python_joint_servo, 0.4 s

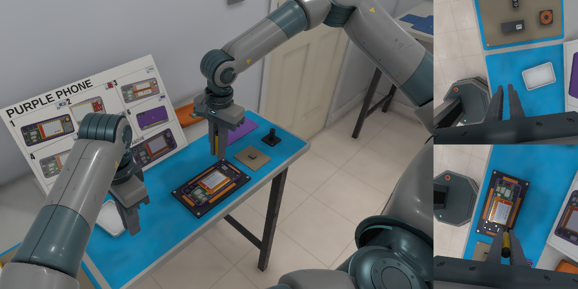R joints 120 5 -116 94 -59 68 157, 559 59 929, 0 1 -100, 99 15 0, 14. L joints 101 64 -87 115 -80 99 -39, 513 372 940, 0 0 -100, 100 -2 0, 13. Torso joints 580. Base. Camera 83 537 1545, 53 -53 -66, -70 -71 0
right.servo_j([2.095, 0.086, -2.021, 1.636, -1.038, 1.184, 2.743])
right.gripper.move(0.014)
left.servo_j([1.769, 1.123, -1.523, 2.015, -1.399, 1.736, -0.685])
left.gripper.move(0.013)
torso.move(0.580)
base.move(0.000, 0.000, 0.000)

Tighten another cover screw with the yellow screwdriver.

right.servo_j([2.018, 0.121, -1.903, 1.641, -1.138, 1.289, 2.035])
right.gripper.move(0.000)
left.servo_j([1.770, 1.123, -1.523, 2.017, -1.398, 1.736, -0.684])
